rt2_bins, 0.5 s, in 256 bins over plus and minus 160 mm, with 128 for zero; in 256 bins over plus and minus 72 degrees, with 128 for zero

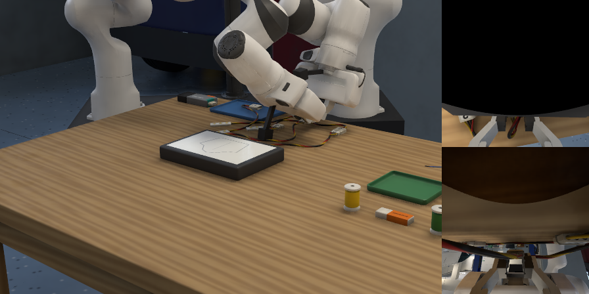R 571 158 33, -43 57 -70, -80 -61 -1, 20. L 543 194 33, 28 -36 -89, -78 -62 0, 22. Camera 2221 6 520, -95 -2 -32, -1 100 -3

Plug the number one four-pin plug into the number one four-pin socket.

0 124 132 129 128 129 129 255 129 125 130 128 127 127 255
